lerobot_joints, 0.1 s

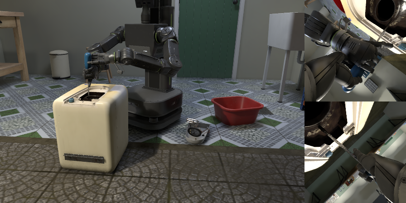R joints 68 2 -83 64 -14 -43 -9, 714 85 505, 95 -32 -6, 31 94 -17, 0, tips 54 81 66, 19 39 47, 4 31 62, -9 29 61, -24 44 68. L joints 48 36 -37 87 101 -36 -145, 673 114 573, 95 -32 1, 32 93 21, 25, tips 12 -21 104, 15 -60 106, 3 -58 104, -11 -53 102, -23 -52 92. Torso joints 228. Base. Camera 1471 1120 779, -76 -57 -31, -60 80 0
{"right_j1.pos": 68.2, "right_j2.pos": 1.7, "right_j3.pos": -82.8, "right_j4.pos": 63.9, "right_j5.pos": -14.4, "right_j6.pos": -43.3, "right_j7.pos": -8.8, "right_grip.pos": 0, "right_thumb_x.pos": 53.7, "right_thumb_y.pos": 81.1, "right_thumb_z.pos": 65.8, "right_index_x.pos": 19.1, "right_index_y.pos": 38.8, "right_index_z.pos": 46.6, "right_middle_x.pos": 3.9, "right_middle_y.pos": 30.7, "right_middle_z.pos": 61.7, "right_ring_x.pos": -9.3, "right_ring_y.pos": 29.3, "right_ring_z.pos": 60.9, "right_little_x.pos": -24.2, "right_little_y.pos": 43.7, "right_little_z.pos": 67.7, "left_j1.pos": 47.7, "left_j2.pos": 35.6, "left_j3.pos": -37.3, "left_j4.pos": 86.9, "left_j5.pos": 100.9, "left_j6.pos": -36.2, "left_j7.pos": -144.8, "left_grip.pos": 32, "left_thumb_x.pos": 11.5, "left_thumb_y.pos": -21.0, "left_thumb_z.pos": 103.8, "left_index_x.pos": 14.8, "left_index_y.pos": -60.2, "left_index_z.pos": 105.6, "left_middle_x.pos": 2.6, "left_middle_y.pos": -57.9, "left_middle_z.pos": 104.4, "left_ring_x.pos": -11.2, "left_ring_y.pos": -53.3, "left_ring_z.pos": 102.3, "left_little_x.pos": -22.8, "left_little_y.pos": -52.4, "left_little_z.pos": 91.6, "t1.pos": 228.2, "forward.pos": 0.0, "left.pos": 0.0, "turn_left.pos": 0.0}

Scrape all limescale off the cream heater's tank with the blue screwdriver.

{"right_j1.pos": 67.5, "right_j2.pos": -0.2, "right_j3.pos": -83.1, "right_j4.pos": 64.6, "right_j5.pos": -15.8, "right_j6.pos": -45.6, "right_j7.pos": -8.7, "right_grip.pos": 0, "right_thumb_x.pos": 53.8, "right_thumb_y.pos": 80.8, "right_thumb_z.pos": 66.8, "right_index_x.pos": 19.3, "right_index_y.pos": 41.5, "right_index_z.pos": 46.4, "right_middle_x.pos": 4.0, "right_middle_y.pos": 31.4, "right_middle_z.pos": 56.3, "right_ring_x.pos": -9.3, "right_ring_y.pos": 29.3, "right_ring_z.pos": 57.0, "right_little_x.pos": -24.3, "right_little_y.pos": 43.4, "right_little_z.pos": 67.2, "left_j1.pos": 46.3, "left_j2.pos": 38.2, "left_j3.pos": -36.4, "left_j4.pos": 88.7, "left_j5.pos": 102.2, "left_j6.pos": -36.5, "left_j7.pos": -145.6, "left_grip.pos": 13, "left_thumb_x.pos": 10.5, "left_thumb_y.pos": -62.0, "left_thumb_z.pos": 81.8, "left_index_x.pos": 16.9, "left_index_y.pos": -30.5, "left_index_z.pos": 94.0, "left_middle_x.pos": 4.2, "left_middle_y.pos": -45.5, "left_middle_z.pos": 100.5, "left_ring_x.pos": -9.9, "left_ring_y.pos": -48.4, "left_ring_z.pos": 100.9, "left_little_x.pos": -22.8, "left_little_y.pos": -52.4, "left_little_z.pos": 91.6, "t1.pos": 228.1, "forward.pos": -0.1, "left.pos": 0.1, "turn_left.pos": 0.0}
